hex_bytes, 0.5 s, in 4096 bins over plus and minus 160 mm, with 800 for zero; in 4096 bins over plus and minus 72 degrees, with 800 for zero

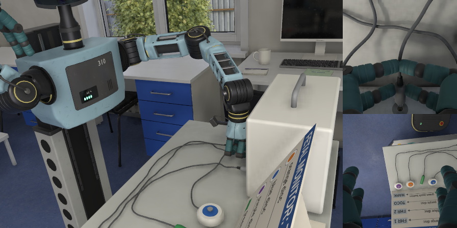R -341 106 549, 0 100 0, 56 0 83, 112, tips 19 -66 131, 19 66 131, -19 66 131, -19 -66 131. L 158 546 820, 1 100 0, 48 0 88, 0, tips 19 5 108, 19 -6 108, -19 -12 107, -19 13 107. Base. Camera 1379, -4 42 91, 99 10 0

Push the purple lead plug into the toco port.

8008008008008008000008008008008008008008008008008008008007308057FB800800800FFF800800800800800800800800800800800800800800800
